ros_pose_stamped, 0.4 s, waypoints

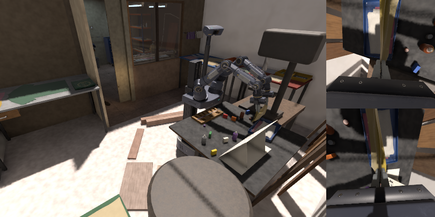R 642 -120 1020, 30 0 -96, 96 2 30, 2. L 642 65 1020, 29 0 -96, -96 -1 -29, 2. Base. Camera 989 -1538 1759, -64 58 -51, 67 74 0
right_pose: {position: {x: 0.6423, y: -0.1205, z: 1.0200}, orientation: {x: 0.694, y: 0.705, z: 0.105, w: 0.106}}
right_gripper: {position: 0.0023}
left_pose: {position: {x: 0.6417, y: 0.0653, z: 1.0199}, orientation: {x: -0.704, y: 0.695, z: -0.104, w: 0.105}}
left_gripper: {position: 0.0022}
base: {forward: 0.0000, left: 0.0000, turn_left: 0.000}

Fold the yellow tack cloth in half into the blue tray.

right_pose: {position: {x: 0.7196, y: -0.1186, z: 0.9949}, orientation: {x: 0.677, y: 0.687, z: 0.186, w: 0.185}}
right_gripper: {position: 0.0043}
left_pose: {position: {x: 0.7188, y: 0.0670, z: 0.9947}, orientation: {x: -0.687, y: 0.678, z: -0.183, w: 0.186}}
left_gripper: {position: 0.0053}
base: {forward: -0.0002, left: -0.0001, turn_left: 0.000}
